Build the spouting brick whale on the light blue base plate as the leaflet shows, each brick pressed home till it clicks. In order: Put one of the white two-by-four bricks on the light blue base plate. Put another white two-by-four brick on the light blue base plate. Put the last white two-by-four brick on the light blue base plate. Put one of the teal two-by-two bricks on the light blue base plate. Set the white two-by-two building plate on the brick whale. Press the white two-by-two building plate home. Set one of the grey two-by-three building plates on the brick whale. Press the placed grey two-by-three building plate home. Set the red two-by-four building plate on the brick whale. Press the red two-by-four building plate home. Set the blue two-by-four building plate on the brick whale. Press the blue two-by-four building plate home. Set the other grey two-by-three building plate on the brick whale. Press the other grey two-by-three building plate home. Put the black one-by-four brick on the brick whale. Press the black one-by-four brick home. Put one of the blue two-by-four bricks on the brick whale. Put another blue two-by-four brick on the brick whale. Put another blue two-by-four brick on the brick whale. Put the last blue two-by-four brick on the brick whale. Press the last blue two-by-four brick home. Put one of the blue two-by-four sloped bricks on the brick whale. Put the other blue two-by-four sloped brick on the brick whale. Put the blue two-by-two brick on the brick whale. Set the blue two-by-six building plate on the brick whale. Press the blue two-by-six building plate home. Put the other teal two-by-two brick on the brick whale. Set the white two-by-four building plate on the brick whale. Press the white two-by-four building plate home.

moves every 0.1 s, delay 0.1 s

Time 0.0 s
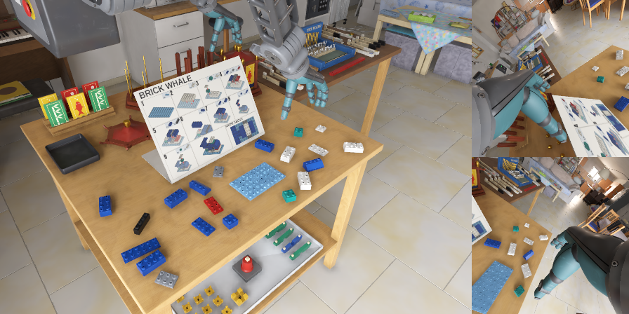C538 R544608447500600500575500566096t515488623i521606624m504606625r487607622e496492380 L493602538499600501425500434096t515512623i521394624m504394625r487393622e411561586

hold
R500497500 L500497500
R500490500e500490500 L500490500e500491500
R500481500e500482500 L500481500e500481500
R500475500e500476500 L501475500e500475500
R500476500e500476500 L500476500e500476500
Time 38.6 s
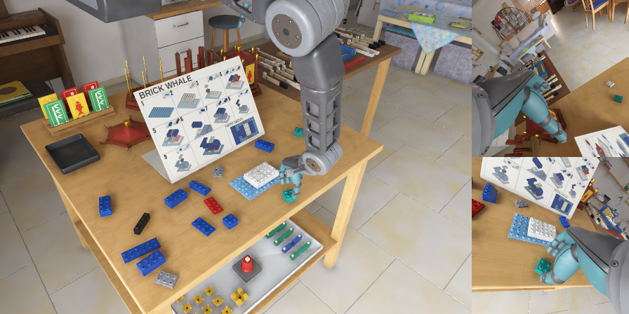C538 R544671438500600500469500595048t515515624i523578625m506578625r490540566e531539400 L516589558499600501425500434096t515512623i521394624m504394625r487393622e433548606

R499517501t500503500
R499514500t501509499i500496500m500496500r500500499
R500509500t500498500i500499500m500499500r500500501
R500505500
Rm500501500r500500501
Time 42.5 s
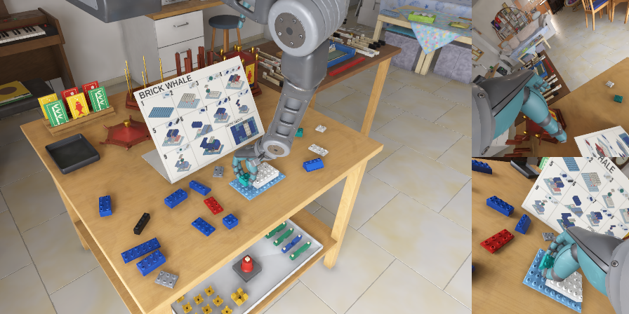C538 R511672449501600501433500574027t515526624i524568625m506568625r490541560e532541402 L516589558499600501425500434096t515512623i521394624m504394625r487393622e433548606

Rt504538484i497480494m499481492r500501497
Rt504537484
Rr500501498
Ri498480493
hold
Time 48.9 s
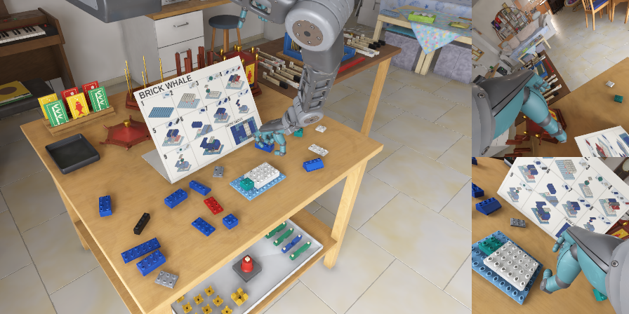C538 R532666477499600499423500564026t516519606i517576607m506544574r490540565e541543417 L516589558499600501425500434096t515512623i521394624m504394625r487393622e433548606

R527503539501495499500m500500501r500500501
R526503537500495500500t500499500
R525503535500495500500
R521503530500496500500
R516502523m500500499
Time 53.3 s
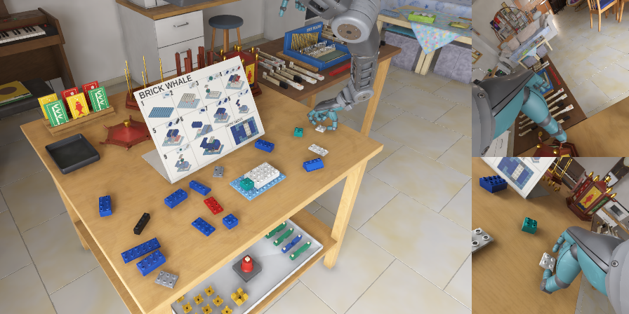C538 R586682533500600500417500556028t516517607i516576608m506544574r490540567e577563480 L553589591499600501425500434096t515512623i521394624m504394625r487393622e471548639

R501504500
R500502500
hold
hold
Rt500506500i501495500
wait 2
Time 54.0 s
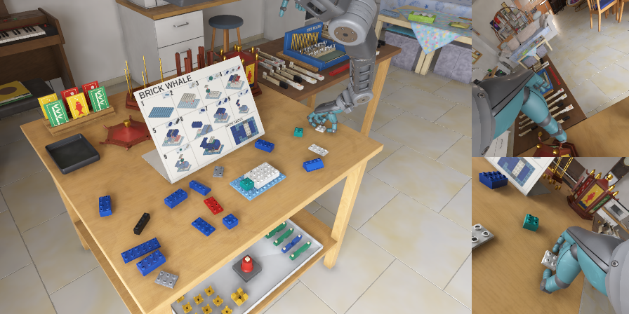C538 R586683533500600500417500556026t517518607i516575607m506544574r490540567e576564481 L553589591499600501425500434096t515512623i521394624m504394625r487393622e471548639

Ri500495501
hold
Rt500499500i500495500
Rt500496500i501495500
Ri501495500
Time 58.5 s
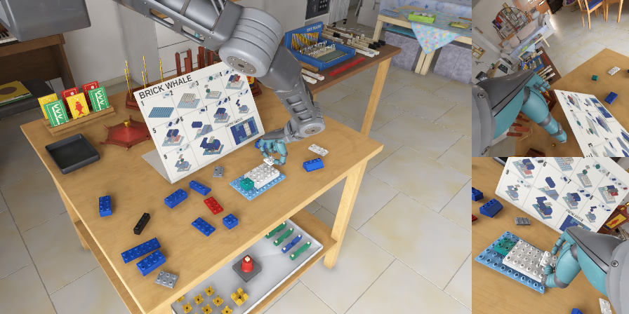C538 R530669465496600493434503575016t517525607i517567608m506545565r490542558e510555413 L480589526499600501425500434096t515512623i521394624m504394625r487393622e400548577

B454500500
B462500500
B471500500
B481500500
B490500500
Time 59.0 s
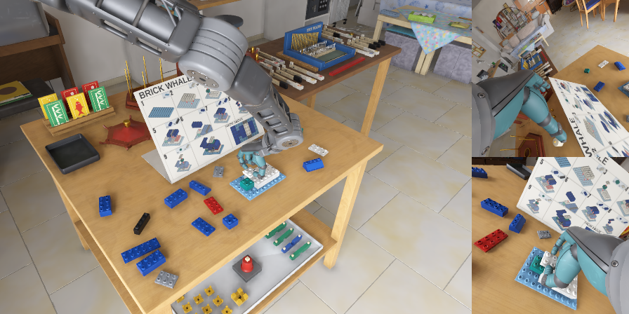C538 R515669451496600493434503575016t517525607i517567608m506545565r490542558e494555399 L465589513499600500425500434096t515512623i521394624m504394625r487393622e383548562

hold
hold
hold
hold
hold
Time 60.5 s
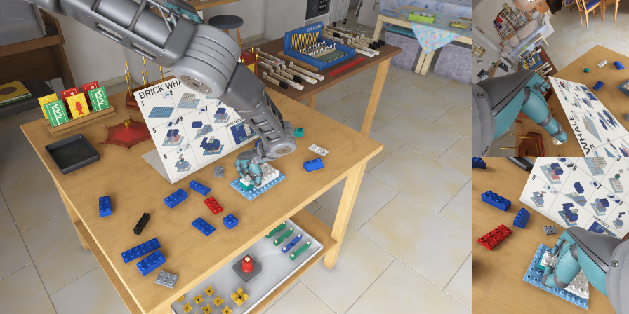C538 R513676450500600490436507576016t517525607i517567608m506545565r490542558e490559399 L464589512499600501425500434096t515512623i521394624m504394625r487393622e382548560

R498501502
R496501501
R497501498
R501501497
hold
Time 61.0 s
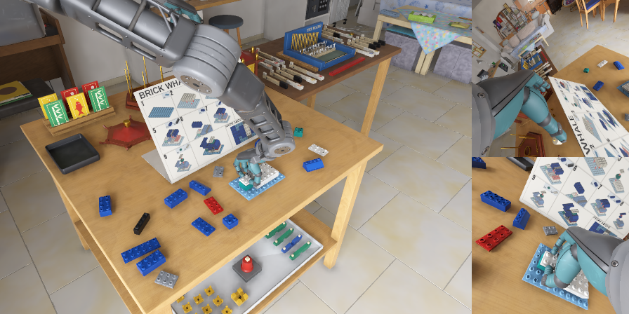C538 R513676450500600490436507576016t517525607i517567608m506545565r490542558e490558399 L464589512499600501425500434096t515512623i521394624m504394625r487393622e382548560

R501501500
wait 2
Rt499501499i500497499
R500500501t500501500i500499500
Rt500498500i500502500
Rt500495500i500505500
R500500500t499493501i499507500m500499502r500499502
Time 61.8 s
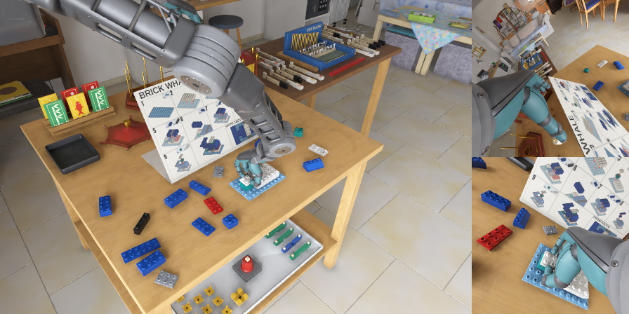C538 R513676450500599490436507576017t517525607i517568608m506545565r490542558e490559399 L464589512499600501425500434096t515512623i521394624m504394625r487393622e382548560

R500499500t499496500m500499505r500499505
R500497500m500500506r500499506
R500495500m500500506r500499505
R500492500m500500505
R500491500r500500502
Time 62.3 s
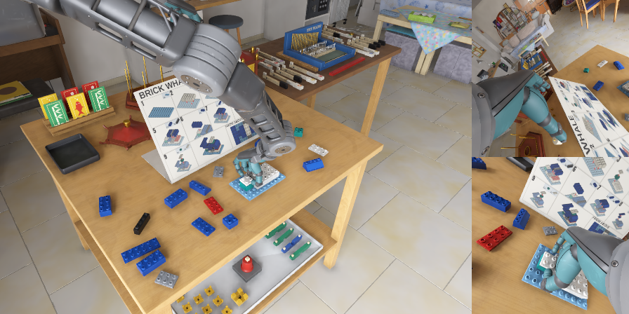C538 R513675450500600490436507576025t516519607i516575608m506544571r490541564e491558399 L464589512499600501425500434096t515512623i521394624m504394625r487393622e382548560

hold
R500498499r500500501
hold
hold
hold
hold
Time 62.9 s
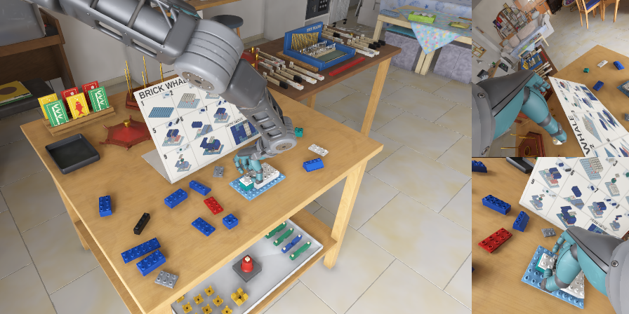C538 R513672450500600490436507576025t516519607i516575608m506544574r490540566e492556397 L464589512499600501425500434096t515512623i521394624m504394625r487393622e382548560

hold
R501500501
hold
R501500501
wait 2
R500500500501499500500t501512500i501488500
R500500500502499500500
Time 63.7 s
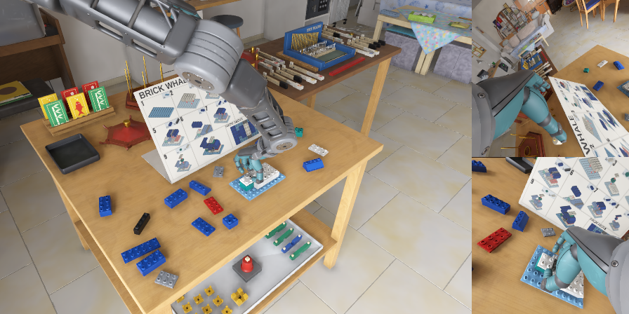C538 R513672450500600490436507576025t516519607i516574608m506544574r490540566e492556398 L464589512499600501425500434096t515512623i521394624m504394625r487393622e382548560

R500500499503499500500i501489500
R500500498504499500500t501505500
R500500498504499500500t501503500
R500500498504499500500t500497498i501494497m500500499r500500499
R500500499504498500500t500498500i500499500m500500501r499500500
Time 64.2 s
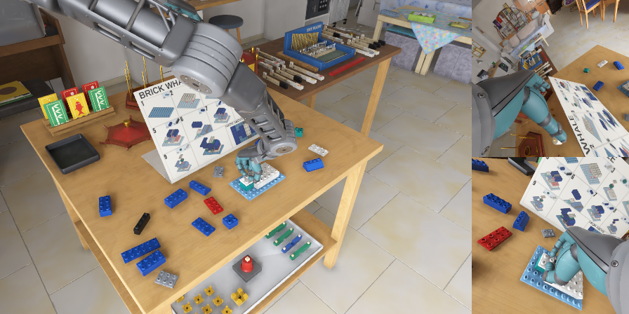C538 R513672450500600496434503575005t518532607i518561608m506544574r490540566e491557396 L464589512499600501425500434096t515512623i521394624m504394625r487393622e382548560

R500501499504498500500t500501499i500497499m500500501r500500499
R500503499t501510496i501492496m500500498r500500498
R500505500t500502499i500499499m500500499r501500500
R499508500501500501500t500500501i499504502m500500501r500500501
R498511499m500500502
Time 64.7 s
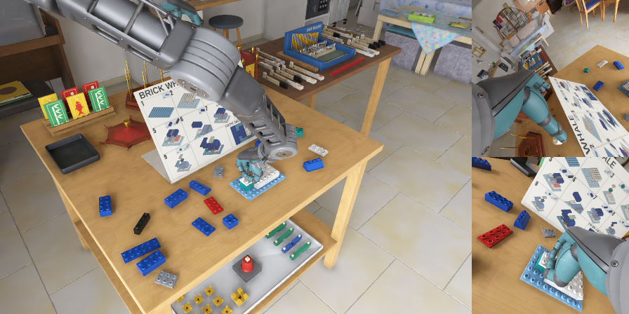C538 R513674450500600500433500574000t518535604i519556605m506543573r490540565e490558395 L464589512499600501425500434096t515512623i521394624m504394625r487393622e382548560

R497512497501500501500
R495514497t500498503
R496514497t500497504i499503503
R495514497500500501500t500496505
R495514497501500502500t500497504i499503503
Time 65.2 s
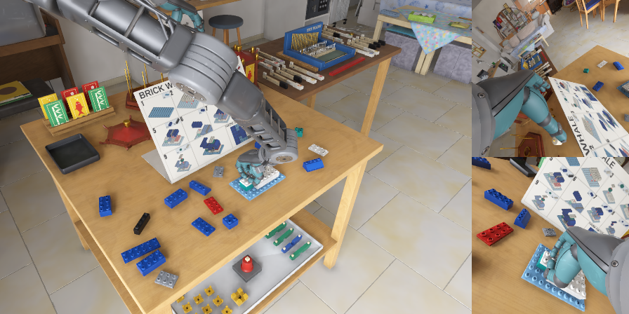C538 R514675449498600503433497574000t518536603i519560605m506543574r490540566e489561397 L465589512500600500425500434096t515512623i521394624m504394625r487393622e382548560

R496512498502499503500t500500503i499500502m500500499r500500499
R496507499499499501500t500502502i500498501m500500497r500500497
R497500501497500498500t501504501i501494500
R497492502496500497500t501505500i501494499m500500497r500500497
R498485502497500497500m500500497r500500497
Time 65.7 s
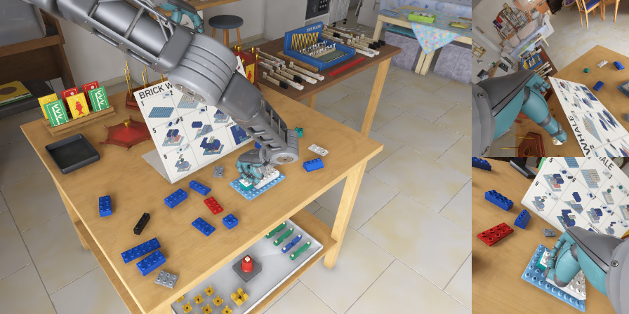C538 R513675450498600503433497574000t518539603i519557605m506543572r490540563e488562397 L464589512499600501425500434096t515512623i521394624m504394625r487393622e381548560

R501485501498500498500t499493503i499505503m500500502r500500503
Rm500500502
Rr500500504
Rm500500502
hold
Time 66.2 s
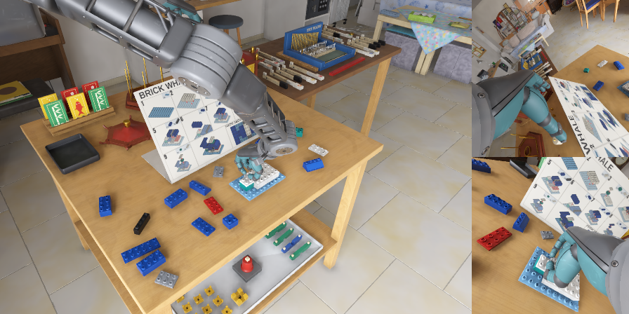C538 R513671450500600500433500574003t517534606i518561608m506543572r490540566e491556393 L464589512499600501425500434096t515512623i521394624m504394625r487393622e382548560

R499498498500499500500t500491500i499508499
R494494492500496500500t499484501i498516500
R490490483500490500500t498486501i498514500 L500500500
R483492472500481500500t499492500i499508500
R477497465500474500500t499498500
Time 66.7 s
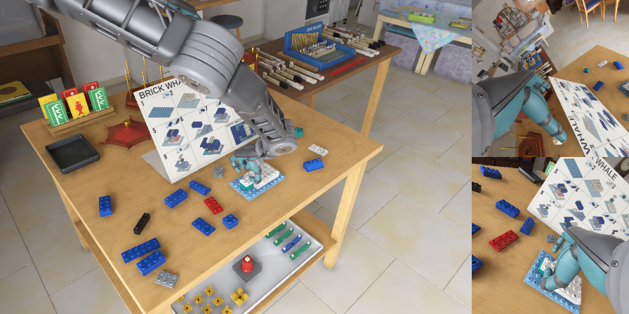C538 R511668445500600500426500568026t516519607i516575608m506543574r490540566e491554390 L464589512499600500425500434096t515512623i521394624m504394625r487393622e382548560

R473502460500470500500t500499500
R473503460500470501500
R474503460500470501500
R474502460500470500500
R474502460500470500500
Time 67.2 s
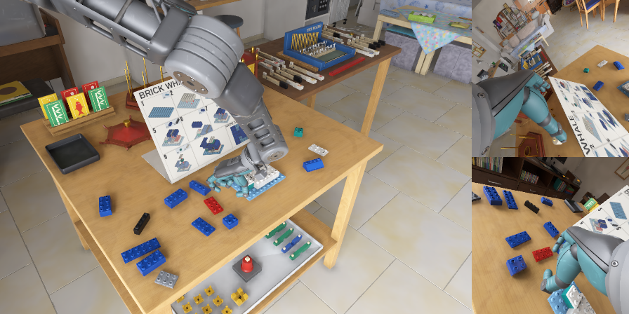C538 R497669426500600501403500523028t516517607i516576608m506543574r490540566e491550383 L464589512499600501425500434096t515512623i521394624m504394625r487393622e382548560

R474502460499470500500
R474503461499470500500
R474503460500470500500e500492491
R474503459500470501500
R474502460500470500500e496495486
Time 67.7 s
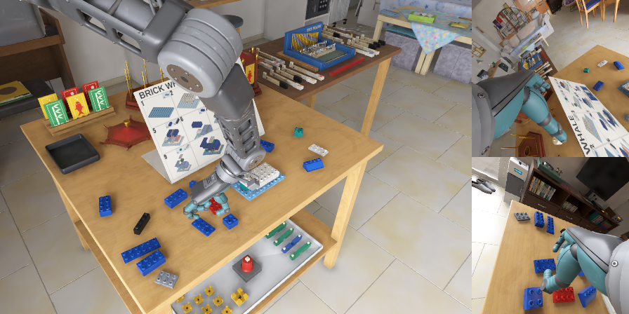C538 R484670405500600501404500471028t516517607i516576608m506543574r490540566e491546377 L464589512499600500425500434096t515512623i521394624m504394625r487393622e382548560

R474502460499470500500e493498483
R473502460499470500500e490500480
R474503460499470500500e491500483
R474503460500470500500e489501481
R474503460500470500500e490501483
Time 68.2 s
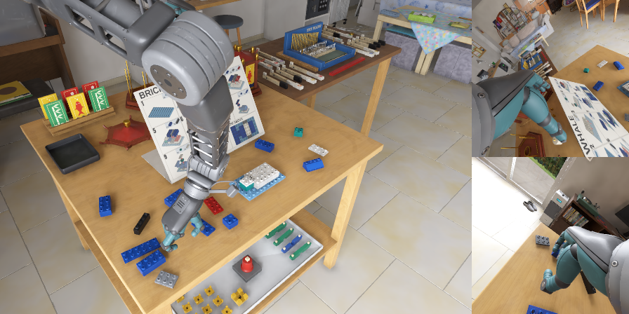C538 R471672385500600500431500427028t516517607i516577608m506543574r490540566e487545368 L464589512499600500425500434096t515512623i521394624m504394625r487393622e382548560

R475504462500471500500e489503484
R479509469500474500500e491507490
R485512477500480500500
R492513487500489500500
R497510494
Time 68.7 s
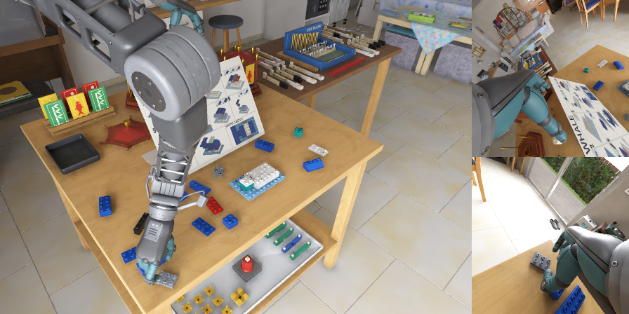C538 R461675370500600500468500405028t516517607i516577608m506543574r490540566e483547362 L464589512499600501425500434096t515512623i521394624m504394625r487393622e382548560

hold
R500502500
hold
hold
R501507500
R502514500
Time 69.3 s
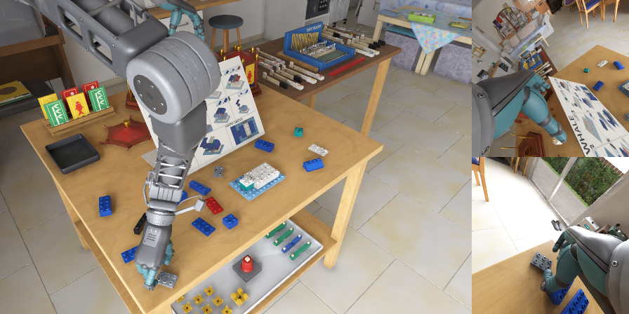C538 R460678369500600500469500405028t516517607i516577608m506543574r490540566e482549363 L464589512499600501425500434096t515512623i521394624m504394625r487393622e382548560

R501516501
R500513501
R500508500
R500505500
hold
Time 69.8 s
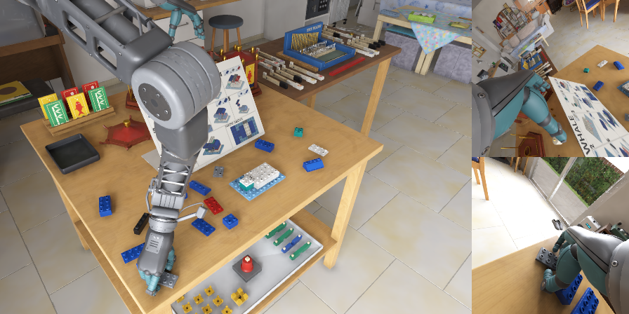C538 R461684369500600500469500405028t516517607i516576607m506543574r490540566e482554367 L464589512499600501425500434096t515512623i521394624m504394625r487393622e382548560

hold
Rt501506499i500495500
hold
Rt501505500
Ri500496501
Ri500496501
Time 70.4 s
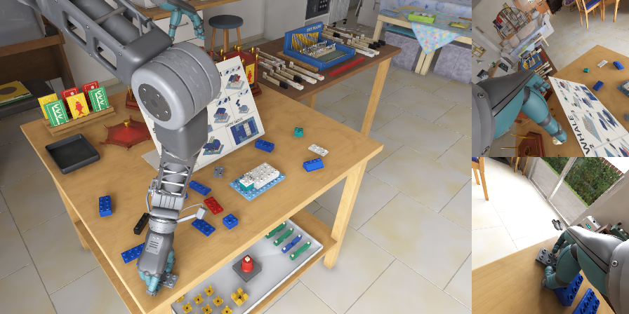C538 R461684369500600500469500405020t516523606i517572607m506543574r490540566e482554367 L464589512499600501425500434096t515512623i521394624m504394625r487393622e382548560

Ri500496500
Rt501503500i501495500
Ri501495500
Rt500499500i500500501
Rt500502499i500499499m500500499r500500499
Rt500503499i500498499m500500497r500500497
Rt500504499i500497499
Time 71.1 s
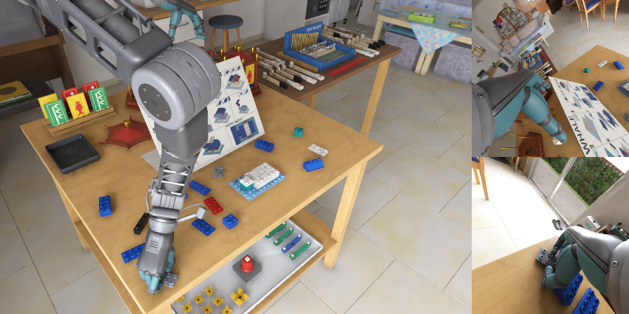C538 R461684369500600500469500405017t517524606i517567607m506543574r490540566e482554367 L464589512499600501425500434096t515512623i521394624m504394625r487393622e382548560

Rm500500497r500500497
R499498500m500500497r500500497
R499495500m500500497
R500488499m500500497r500500497
R501482500
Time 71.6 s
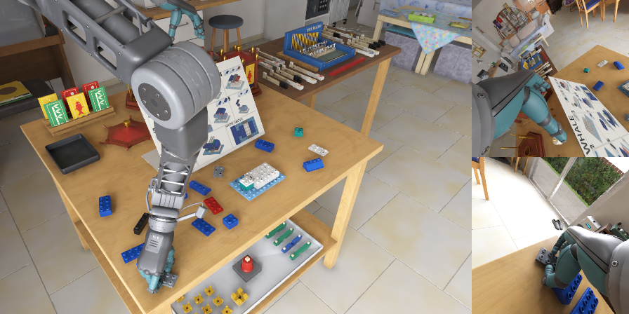C538 R461683369500600500469500405015t517525606i517568607m507543569r490540561e482553367 L464589512499600501425500434096t515512623i521394624m504394625r487393622e382548560

R502474507500503499500i501496499m500500497r500501498
R503471517500508498500
R506475531500515497500
R509484543500520497500m500501499r500501499
R509491551500522497500
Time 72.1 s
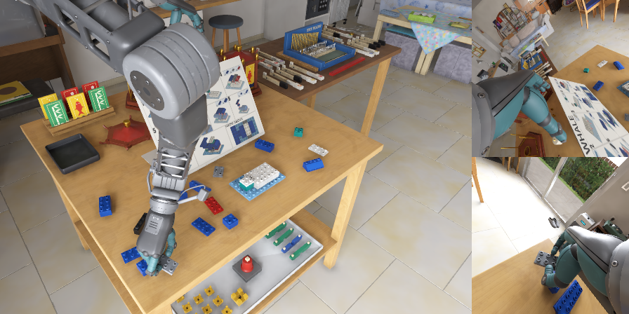C538 R462671375502600500459501409015t517525606i518568608m507544565r490541558e483545361 L464589512499600500425500434096t515512623i521394624m504394625r487393622e382548560

R509494552500523497500e509506519
R508495546499521497500e509506520
R508496541499518497500
R505498532500512498500
R504498523
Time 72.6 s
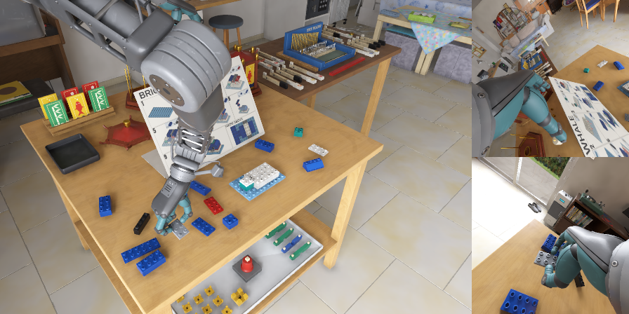C538 R467668399507600497430503429016t517526606i518568608m507544564r490542557e486548370 L464589512499600501425500434096t515512623i521394624m504394625r487393622e382548560

R502499512
R501499505500500500500
hold
hold
hold
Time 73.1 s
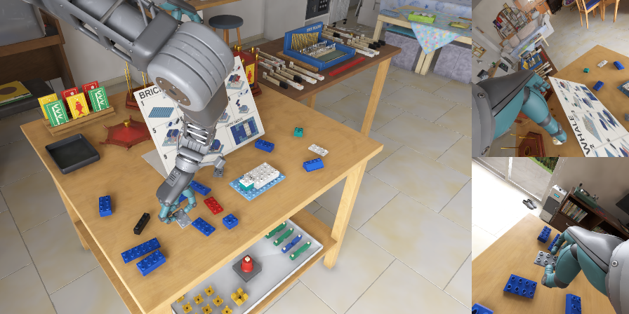C538 R468667405508600497426504433016t517526606i518568608m507544564r490542557e487549373 L464589512499600501425500434096t515512623i521394624m504394625r487393622e382548560

R501493494
R502487486500500501500
R505486473501500502500
R507492465501500504500
R507497459501500504500
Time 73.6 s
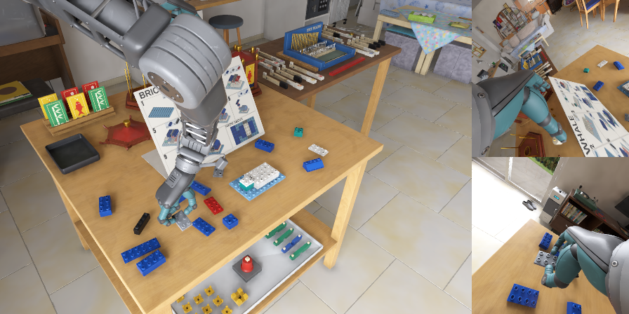C538 R469663398506600498426503433016t517526606i518568608m507544564r490542557e486545367 L464589512499600501425500434096t515512623i521394624m504394625r487393622e382548560

R507502460501500504500
R505506466501500503500
R504510474501500503500
R502510486
R501509494
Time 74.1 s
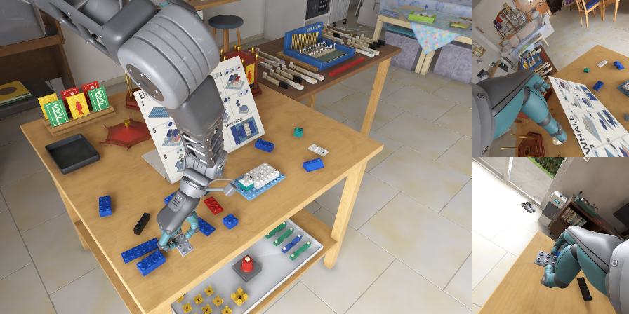C538 R471665382500600500426500433016t517526606i518568608m507544564r490542557e483540359 L464589512499600500425500434096t515512623i521394624m504394625r487393622e381548560

hold
hold
hold
hold
R500503500
R500505500
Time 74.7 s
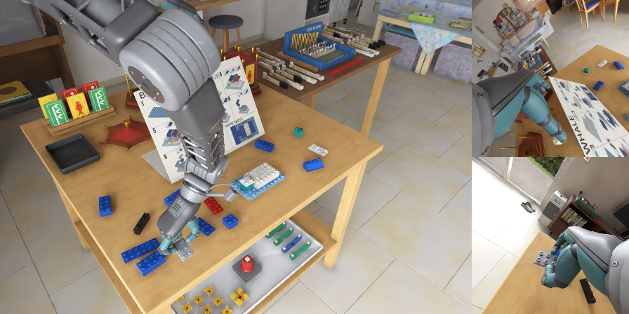C538 R471667381500600500426500433016t517526606i518568608m507544564r490542557e483541360 L464589512499600501425500434096t515512623i521394624m504394625r487393622e382548560

R500506500
R500506500
R500506500
R500506500
R499506500
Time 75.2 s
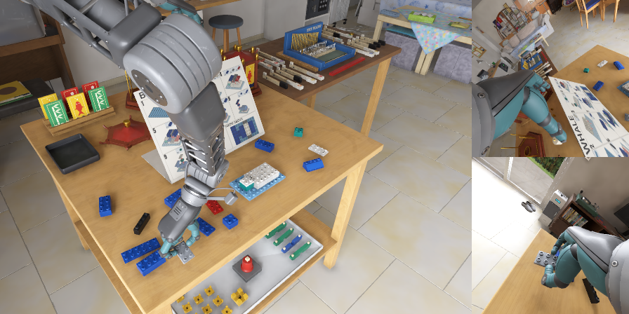C538 R472670381500600500426500433016t517526606i518568608m507544564r490542557e483543361 L464589512499600501425500434096t515512623i521394624m504394625r487393622e382548560

R500506500
R500506500
R500507500
R500507500
R500506500
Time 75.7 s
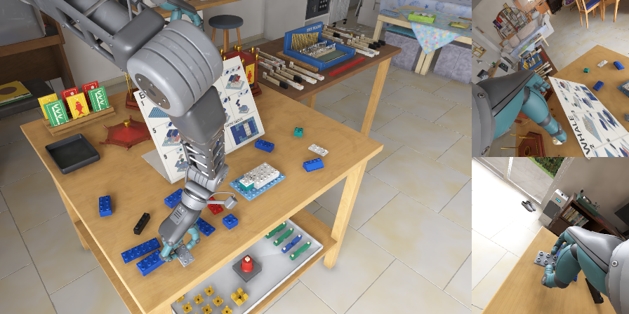C538 R471673381500600500426500433016t517526606i518568608m507544564r490542557e483546363 L464589512499600501425500434096t515512623i521394624m504394625r487393622e382548560

R500506500
R499506500
R499506500
R500506500
R501506500
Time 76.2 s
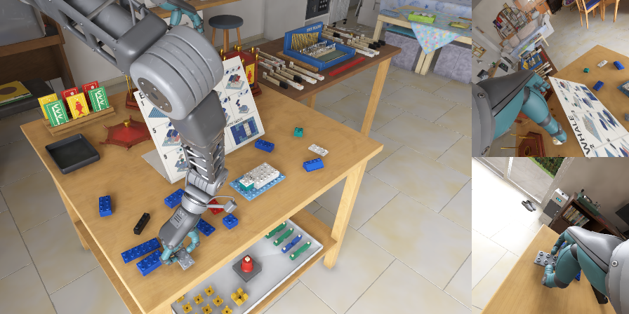C538 R471676381500600500426500433016t517526606i518568608m507544564r490542557e484548365 L464589512499600501425500434096t515512623i521394624m504394625r487393622e382548560

R500506500
R500506500
R500506500
R500506500
R500506500
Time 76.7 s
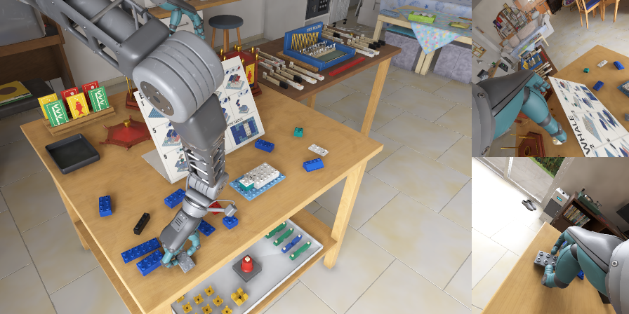C538 R471680381500600500426500433016t517526606i518568608m507544564r490542557e484550366 L464589512499600501425500434096t515512623i521394624m504394625r487393622e382548560

R500506500
R500506500
R500507500e502504506
R500507500
hold
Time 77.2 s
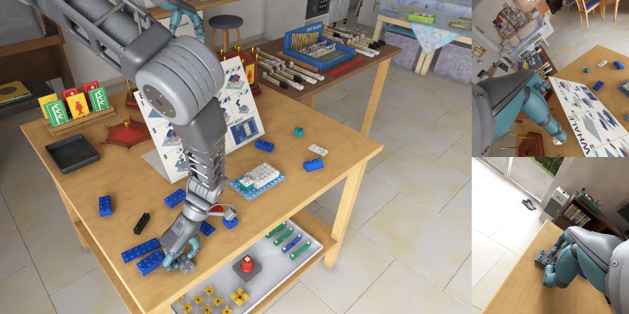C538 R471683381500600500426500433016t517526606i518568608m507544564r490542557e484553368 L464589512499600501425500434096t515512623i521394624m504394625r487393622e382548560

R500500500 L500500500
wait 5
Rt500501500
Ri500499500
Rt500499500i500501500
Rt500497500i500503500
Rt499494501i499505500
Rt498490502i498510502m500499504r500499503
Rm500500506r500499505
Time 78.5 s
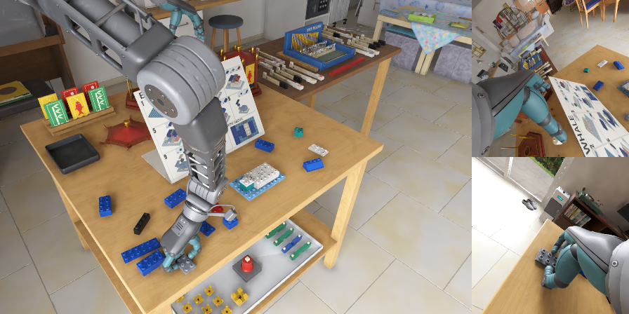C538 R472683381500600500426500433020t517522607i517571608m507544564r490542557e484553369 L464589512499600501425500434096t515512623i521394624m504394625r487393622e382548560

Rm500500506r500498506
Rm500500505r500499505
Rm500499504
Rr500500502
hold
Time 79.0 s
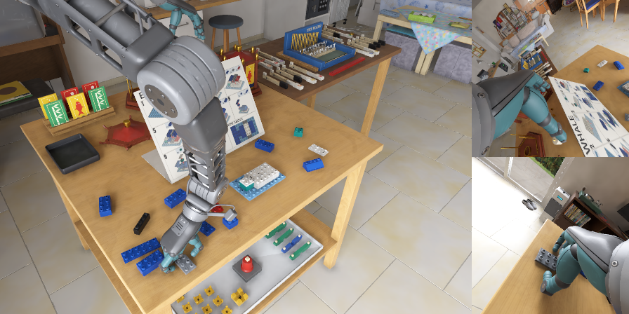C538 R472683381500600500426500433032t515515608i516579609m507543573r490540565e484553369 L464589512499600501425500434096t515512623i521394624m504394625r487393622e382548560

R500498500
R500489500
R500478500
R501466500
R501461500
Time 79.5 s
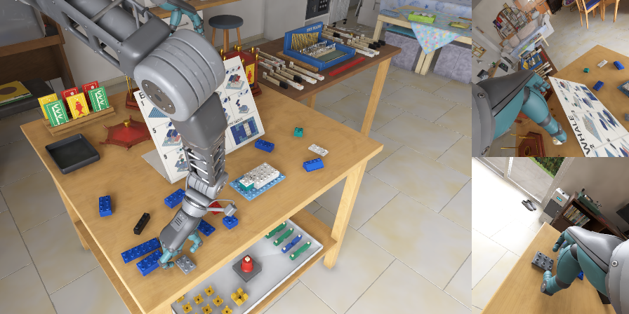C538 R471677381500600500426500433031t515515608i516579609m507543574r490540566e484550367 L464589512499600501425500434096t515512623i521394624m504394625r487393622e382548560

R501472500
R500488500
hold
hold
hold
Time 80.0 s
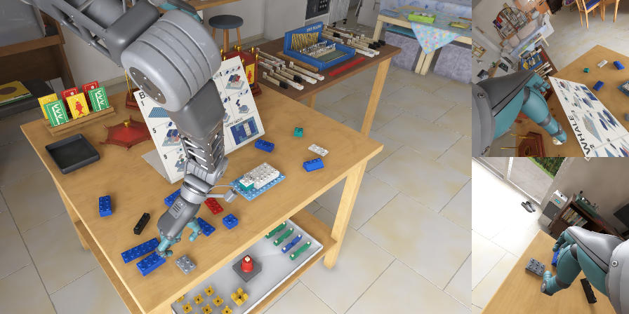C538 R471668381500600500426500433031t515515608i516579609m507543574r490540566e483542360 L464589512499600501425500434096t515512623i521394624m504394625r487393622e382549560

hold
hold
R500500499
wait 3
R499507500t501502500i500499500
R499514500500499500500t501508499i501493498m500501498r500500499
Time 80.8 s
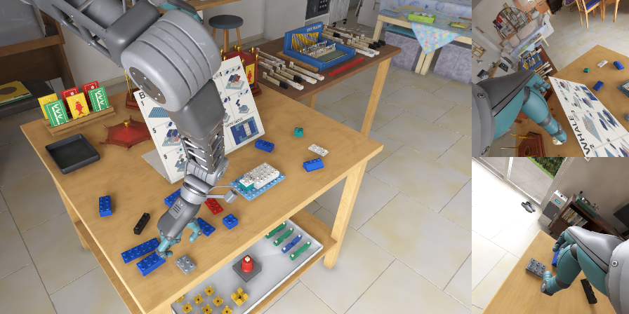C538 R471668381500600500426500433031t515515608i516579609m507543574r490540566e483542360 L464589512499600501425500434096t515512623i521394624m504394625r487393622e382548560

R498518500t500503499i500497499m500501500r500501500
R499517500501498500500t501509498i501492497m500500498r500501498
R499515499t501498499i500502499m500500502r500500501
R500512500
Rt500495500
